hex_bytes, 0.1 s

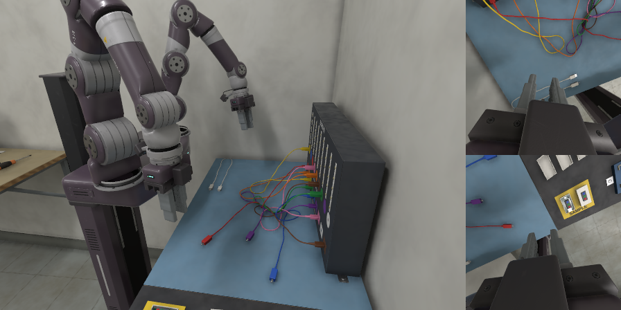R -135 332 466, 4 100 -3, -46 -1 -89, 26. L 51 311 1023, 17 97 -16, -69 0 -72, 26. Base. Camera 562, -1 40 92, 100 3 0

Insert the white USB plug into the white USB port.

7EB81A7FD800800800BA27F681D7EF800800800B9D742763800
